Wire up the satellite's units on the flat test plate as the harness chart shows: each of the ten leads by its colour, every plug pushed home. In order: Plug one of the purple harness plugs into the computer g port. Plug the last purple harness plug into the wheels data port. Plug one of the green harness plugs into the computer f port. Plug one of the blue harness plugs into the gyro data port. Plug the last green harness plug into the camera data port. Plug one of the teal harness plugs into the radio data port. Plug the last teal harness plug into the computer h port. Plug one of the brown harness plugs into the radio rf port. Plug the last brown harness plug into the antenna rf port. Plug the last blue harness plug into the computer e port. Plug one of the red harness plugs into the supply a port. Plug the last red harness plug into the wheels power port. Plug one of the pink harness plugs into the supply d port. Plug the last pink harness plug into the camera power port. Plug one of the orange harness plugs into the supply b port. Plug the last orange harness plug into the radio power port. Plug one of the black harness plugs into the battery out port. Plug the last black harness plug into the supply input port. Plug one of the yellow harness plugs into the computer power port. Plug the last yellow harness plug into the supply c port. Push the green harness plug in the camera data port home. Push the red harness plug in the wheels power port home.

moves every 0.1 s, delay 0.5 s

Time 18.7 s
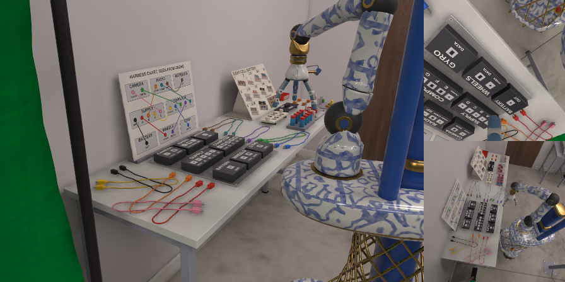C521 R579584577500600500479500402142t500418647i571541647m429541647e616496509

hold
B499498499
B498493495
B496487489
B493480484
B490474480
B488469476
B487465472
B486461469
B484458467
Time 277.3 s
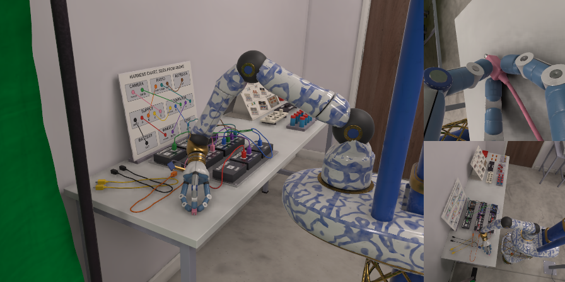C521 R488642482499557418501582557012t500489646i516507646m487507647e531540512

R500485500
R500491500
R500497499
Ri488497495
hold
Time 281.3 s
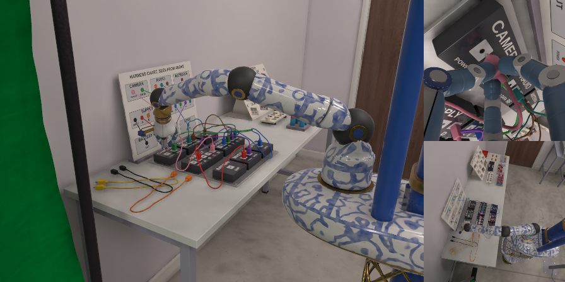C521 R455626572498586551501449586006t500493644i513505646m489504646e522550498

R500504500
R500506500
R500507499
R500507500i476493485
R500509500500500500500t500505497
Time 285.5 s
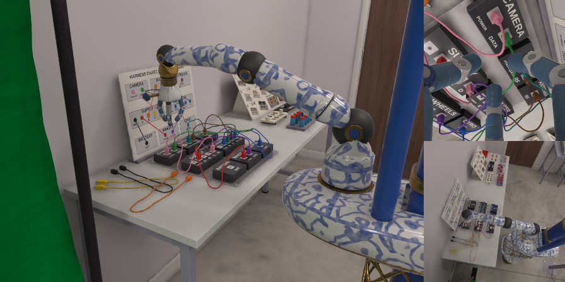C521 R461599568499598521499479598031t500477646i521512647m479512646e530541511

R507500477505477488500
R506500477504477487500
R505500478504477487500
R505500480504478486500
R505500480503478485500
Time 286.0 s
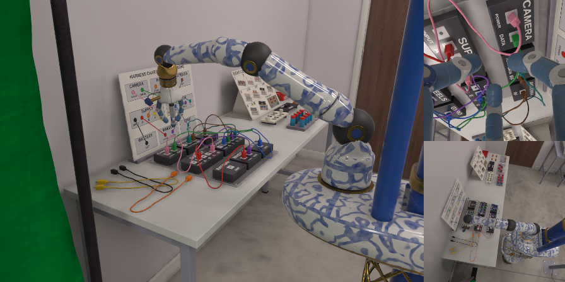C521 R464597559503596528472474592031t500477646i521512647m479512646e532533501

R505501481502478485500
R505503481502478485500
R505504482502479484500
R504506482502479484500
R504508483502479483500
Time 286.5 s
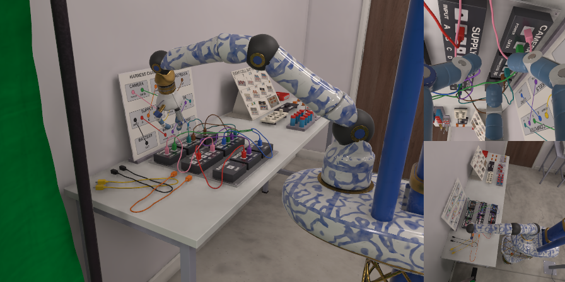C521 R467597548510592538433478571031t500477646i521512647m479512646e534528490

R504510484501480483500
R503512485501480482500
R503513487501481482500
R503514488500481482500
R503516489499481481500
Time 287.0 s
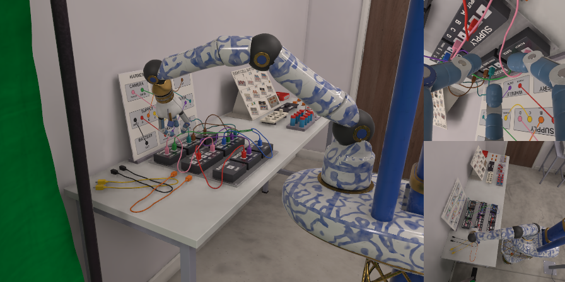C521 R470599538517586548407499536031t500477646i521512647m479512646e534527483

R503517491499482481500
R502519491499483480500
R502520492499483480500
R501521494499483480500
R501522495498483480500
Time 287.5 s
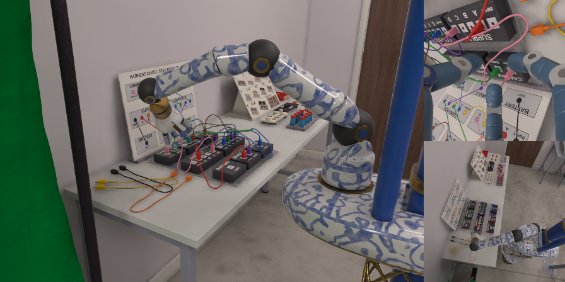C521 R472605529525577558406533496031t500477646i521512647m479512646e532530478

R501525495498484479500
R501526496498485480500
R500526497498487482500
R501524499498490485500
R502521502499493490500
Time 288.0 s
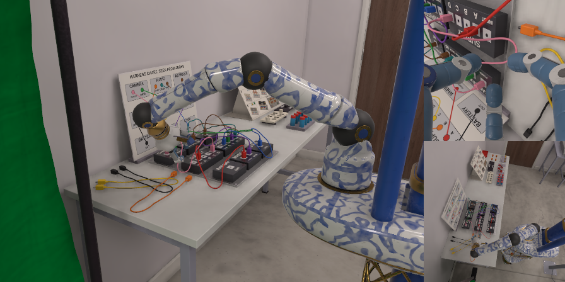C521 R473616525531568566431564467031t500477646i521512647m479512646e527539475

R502517503499496494500
R501510503
hold
hold
R501499500
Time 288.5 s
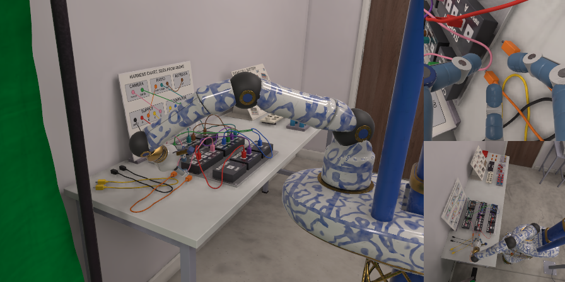C521 R474629524536559573468581450031t500477646i521512647m479512646e522551474

hold
R501500501
R505503510
R510507519
R511511521
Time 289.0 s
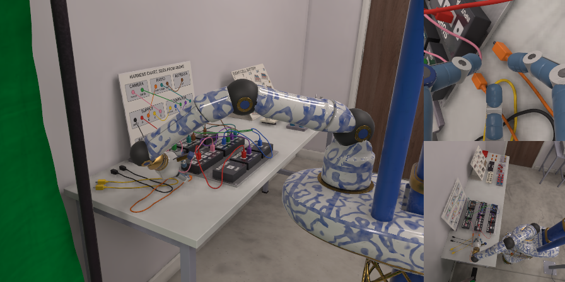C521 R474634525536557573474582449031t500477646i521512647m479512646e520555474

R509514517500499500500
R506514511
R503511506
R501506502
R500502499
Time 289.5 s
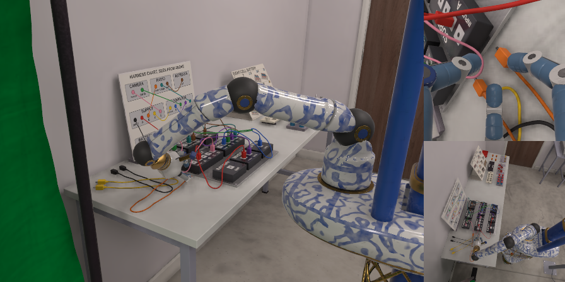C521 R476635528536557573474582449031t500477646i521512647m479512646e521553476

R499500497
R498500496
R498501496
R498501496m501501501
hold
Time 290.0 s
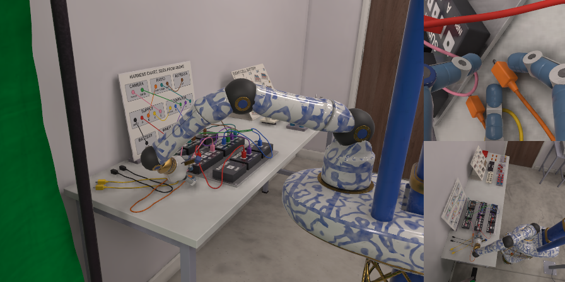C521 R479641534536557574475582449031t500477646i521512647m479512646e520555478

hold
hold
R500501500t500504500i495498500m506498500
R500502500
R500502500t500504500i495498500m506498499
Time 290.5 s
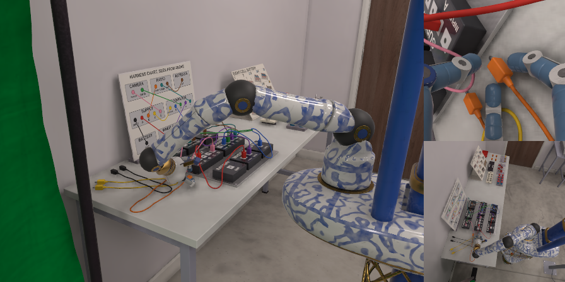C521 R478642533536557574475582449030t500477646i520511647m479511646e520556477

R501502500t500504500i495498500m506498499
R501502500t500504500i495498500m506498499
Rt500504500i495498500m505499500
R500501501t500504500i500501500m501502500
Rt500504500
Rt500504500
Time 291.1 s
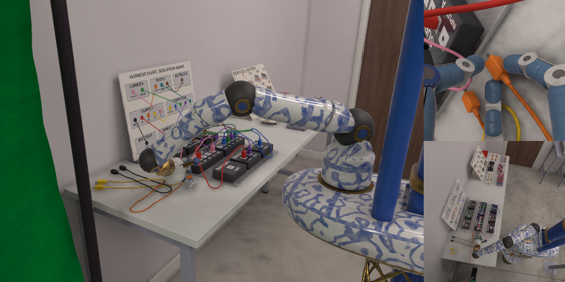C521 R478642532536557574475582449021t500481646i516509647m484508647e520556477

Rt500501499i494498498m506499498
R501498500t500503498i490496496m510496496
R501496500t500506497i486494494m514494494
R500491501t500506497
R500488501i487495494m513496494
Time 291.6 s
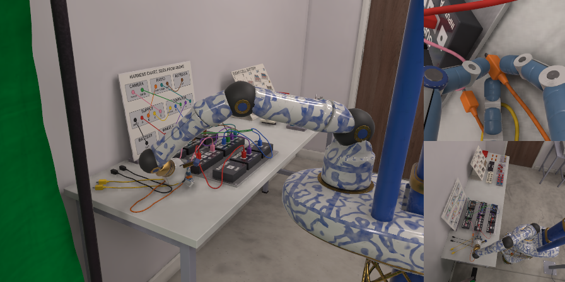C521 R478643532536557574475582449014t500487646i514507647m486506647e519557477

R500486500
R500485500
R500490500
hold
R500499500
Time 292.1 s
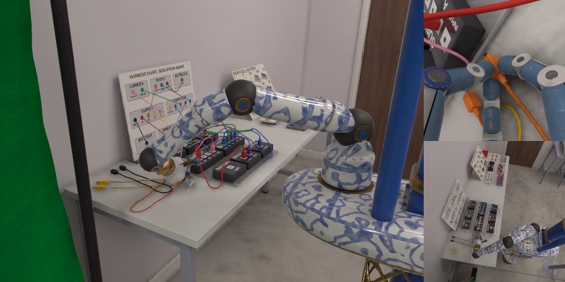C521 R478641532536557574475582448008t500491644i513505646m487504646e520555477

hold
hold
hold
R500487501496500501500t500507496i481493490m518493490
R501473502492500502500t500510494i477490486m523491486
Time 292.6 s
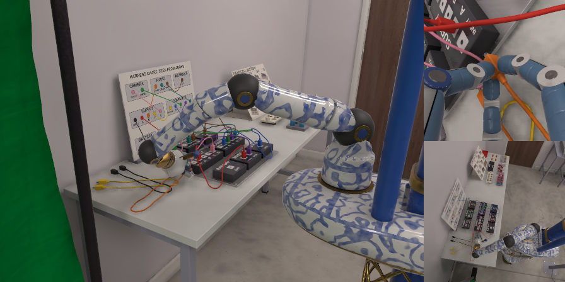C521 R478635532536557574475582449008t500492644i513504646m487504646e521552477

R503463504487500505500t500511494
R503461506482499506500t500510494
R505460511478499507500i477491486m523492486
R506462517475499508500
R509467522474498509500
R511473526474498510500
R512480530474498510500
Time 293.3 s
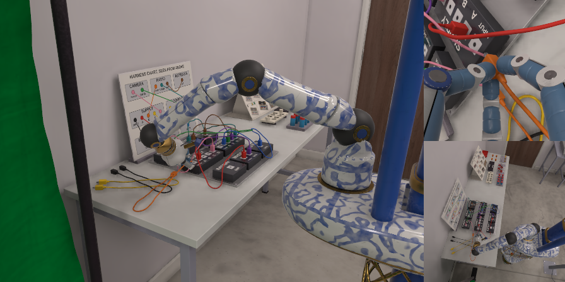C521 R479628533534564569473577442006t500492644i513504646m488503646e526540481

R512487533474498510500
R513494535474498510500e520500543
R515501536474498511500e517508545
R515508537474497511500
R515513537474497512500
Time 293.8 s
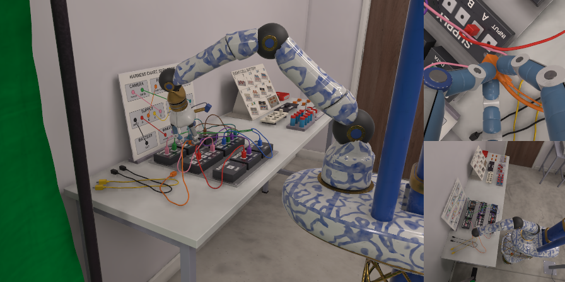C521 R481609540521591536466541415006t500493643i513504646m488503646e543520500

R513522533475498512500
R511531526478499511500
R507535517482499509500
R504533509487499507500
R502528504493500504500
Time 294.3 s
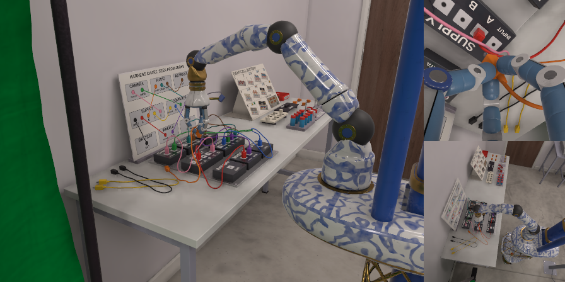C521 R488606558500599486468487406006t500493643i513504646m488503646e553521523

R501520501497500501500
R501512500
hold
hold
hold
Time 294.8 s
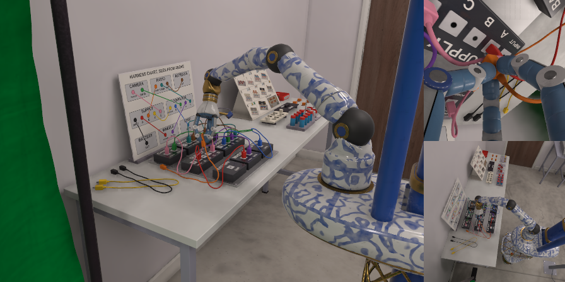C521 R493621569485586452476449417006t500493643i513504646m488503646e557540546

hold
R501500501498500502500
R503499501496500504500
R502501500
R501503500498500501500
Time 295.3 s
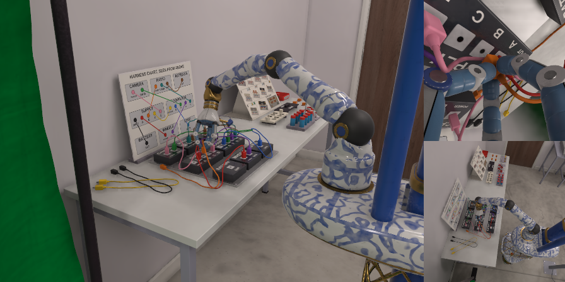C521 R493626569485585450477447418006t500493643i513504646m488503646e557543548

R500504500
R500504500
R498502501
R494501502
R492501503
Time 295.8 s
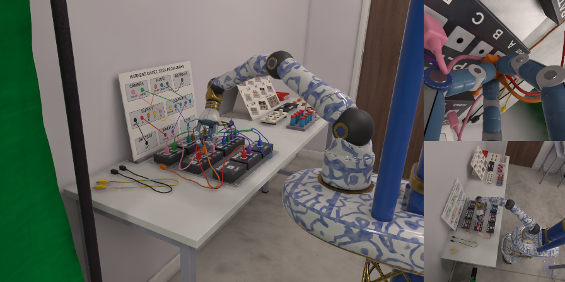C521 R493626569482583447479444420006t500493643i513504646m488503646e558544549

R492500503
R492500503
R492500503
R492500503
R492500503
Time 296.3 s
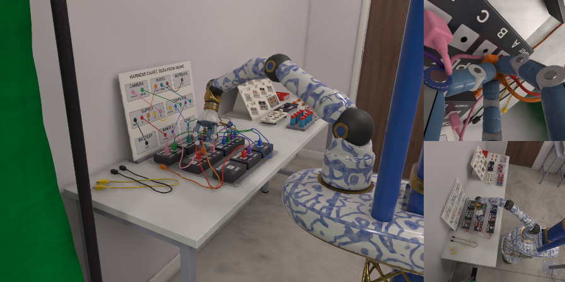C521 R492627570482582446479443420006t500493643i513504646m488503646e557547550

hold
R499500500
R506498497
R512498495
R514497495
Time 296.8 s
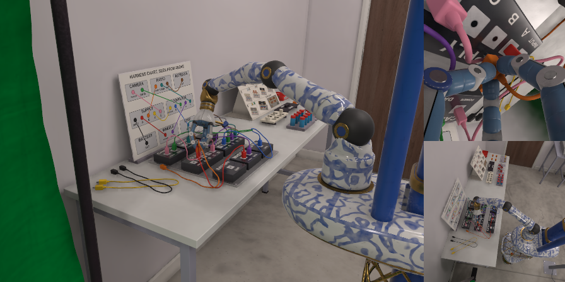C521 R488627571482582446479443420006t500493643i513504646m488503646e554552550

R512497495
R508498497
hold
R501499500
hold
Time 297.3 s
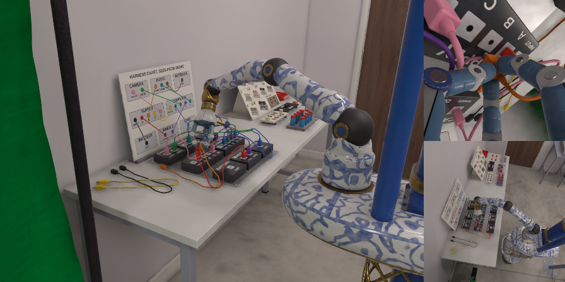C521 R490627570482582446479443420006t500493643i513504646m488503646e555550550

hold
hold
hold
R502499500500499501500
R504499499499499501500
R504500499
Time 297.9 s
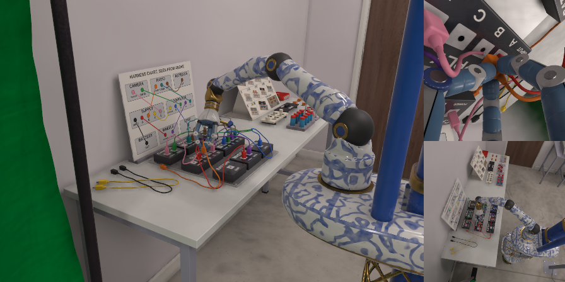C521 R492626569482582446479443420006t500493643i513504646m488503646e558546550

R502502500
R500503500
R500503500
R497501501
R494500503
R493500503
R493500503
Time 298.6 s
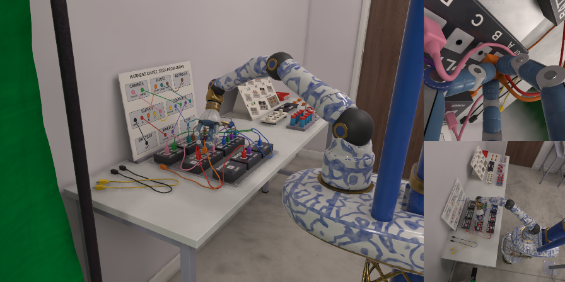C521 R494626569482582445481442421006t500493643i513504646m488503646e559545550

R493500502
R492499502
R492499502
R493500503
R496500502
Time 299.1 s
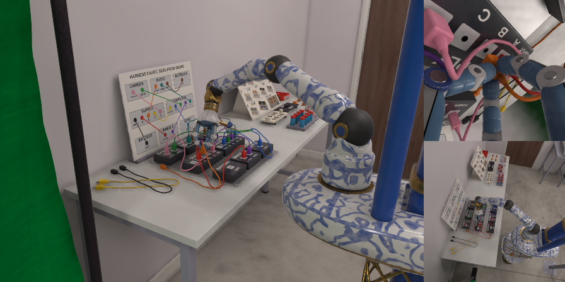C521 R491627570482582445480442421006t500493643i513504646m488503646e557548550

hold
R505499498
R511498496
R513496496
R511496496
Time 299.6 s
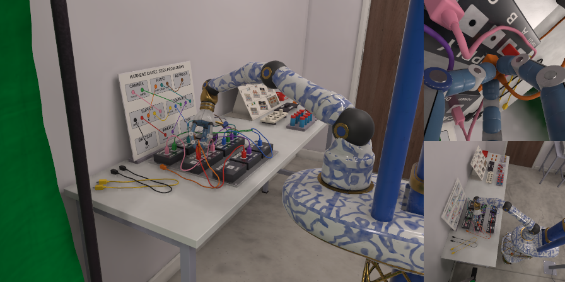C521 R487627571482582445480442421006t500493643i513504646m488503646e554553550

R507498498
hold
hold
hold
hold
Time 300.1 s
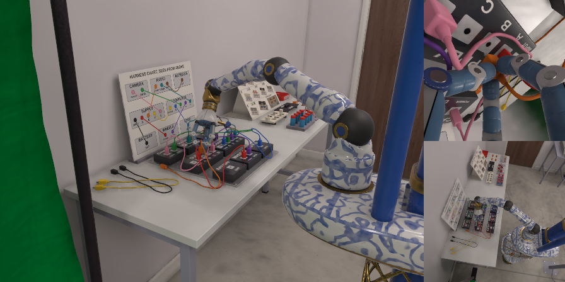C521 R491627570481582445480442421006t500493643i513504646m488503646e557549550

hold
R500501499
R501502499
R500502500
R500502500500500499500
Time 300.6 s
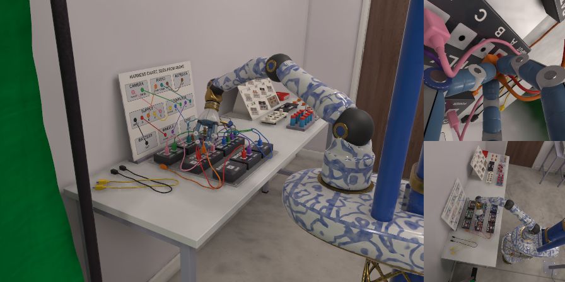C521 R492626569482582445480442421006t500493643i513504646m488503646e558547550

R500503500
R500503500500500500500
R501503500
R501502500
R500502500
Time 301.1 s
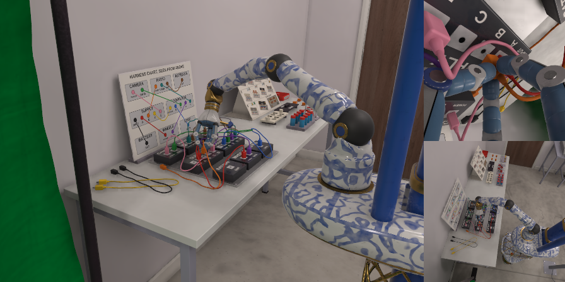C521 R492627569482582445480442421006t500493643i513504646m488503646e558547550

hold
hold
hold
R500503500t500515491i471486479m529488479
R500505500t500516490i470486478m530487478
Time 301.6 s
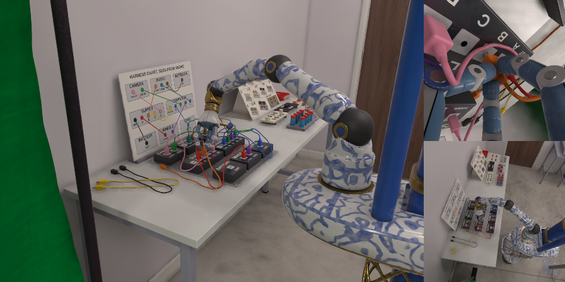C521 R493628569482582445480442421006t500493643i513504646m488503646e558547550

R500506500i470486477m530487477
R500507499
R500508499
R500509499i470485477
hold
R500505499
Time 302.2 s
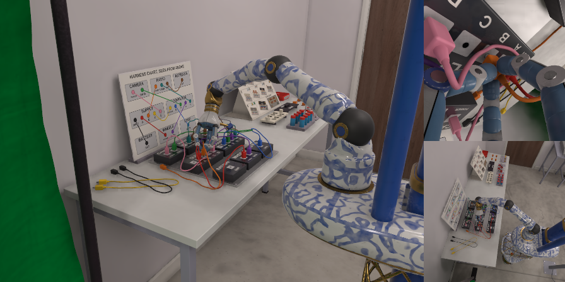C521 R492629569482582445480442421005t500494643i512504646m488503646e557548551

hold
hold
R500503500t500511492i473486480m527488480
R500502500t500500498i486494491m514495491
R500501500t500487503i502503499m498505499
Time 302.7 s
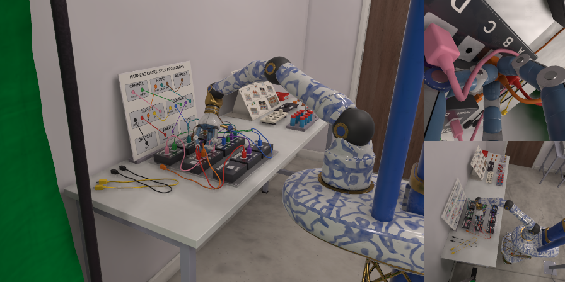C521 R493631569482582445480442421004t500495642i512505646m488503646e557549551

Rt500482505i508507501m492508501
R500500500t500481505i509508501m491509501
R500498500t500491502m492508501
R500498500i503502501m497503501
R500498500m500500501
R500494500i499499500m501499500
R500491500
R500487500t500501500
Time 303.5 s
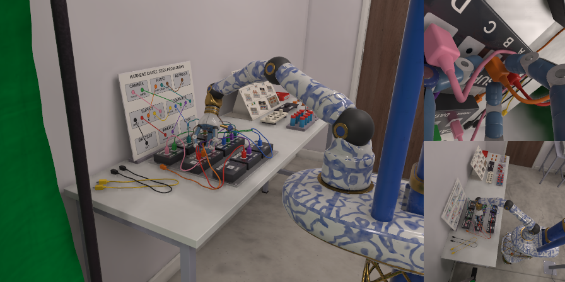C521 R492631569482582445480442421028t500478646i520511646m481511646e557549551

R500484500501500500500
R500480499506500498500
R500476499511500496500
R500471498516500495500e496462472
R499467498520500494500e495459465
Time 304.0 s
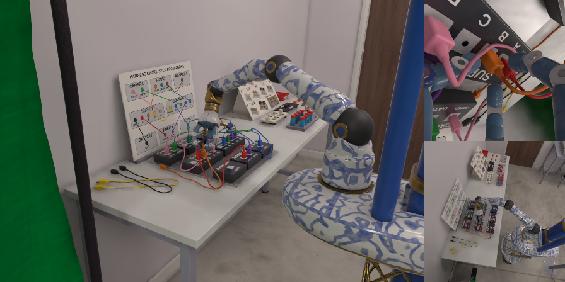C521 R493627570482582445480442421032t500476647i521512647m479512647e558548550

R499464497521500493500
R499465498521500492500
R499469498518500493500
R499475498515500495500
R500486499509500497500
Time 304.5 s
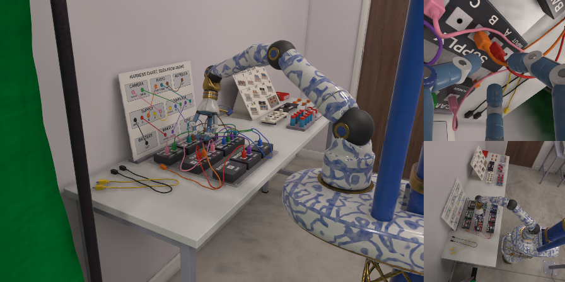C521 R493615570487591462477460411031t500477647i521512647m479512647e558535543

hold
R500500501
hold
R498499499500499500500
R491496495500496501500
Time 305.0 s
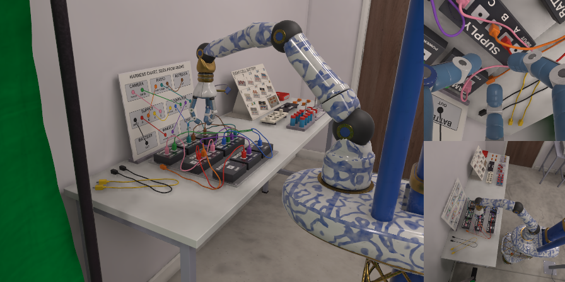C521 R492599570497600493474493404031t500477647i521512647m479512647e557519526

R483494492500492502500
R474495488501487504500
R468499486501482506500
R466500485502478507500
R467501485503476508500
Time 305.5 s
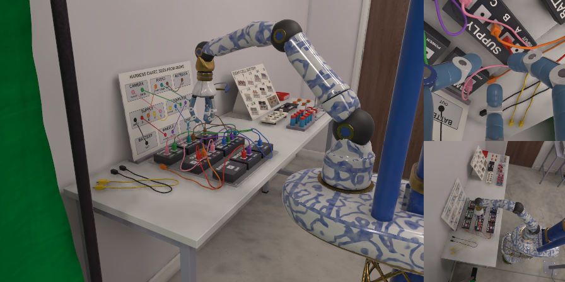C521 R492599569498600494476494403031t500477647i521512647m479512647e557519524

R468503485503475509500
R470507486504475509500
R473513488505475509500
R477519489505475509500
R481525491506475509500
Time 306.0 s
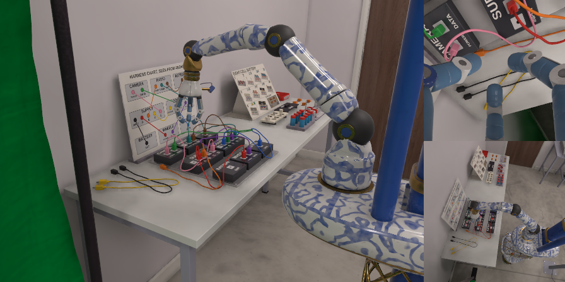C521 R476597562490599495507495400031t500477647i521512647m479512647e552522524

R484530494507476509500
R489534495507476509500
R493537496507477508500
R496537498507480507500e505512519
R497535499506484506500e507515522
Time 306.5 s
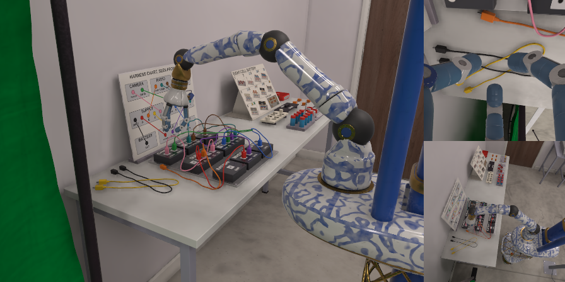C521 R461604555477597495552508415031t500477647i521512647m479512647e548527525

R499530500504489505500e506515519
R501524500503494503500e504513515
R501514500e502507508
R500504500500499501500e501502503
hold
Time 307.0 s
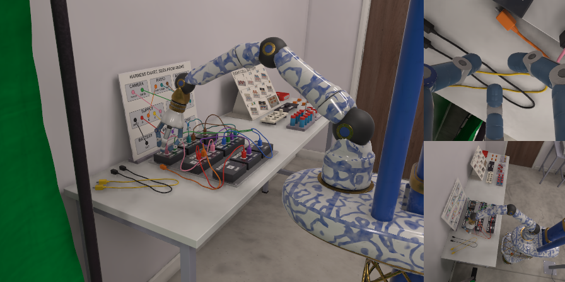C521 R455623553466594495580526445031t500477647i521512647m479512647e548532532

hold
hold
hold
R501506500
R501513499e501509507
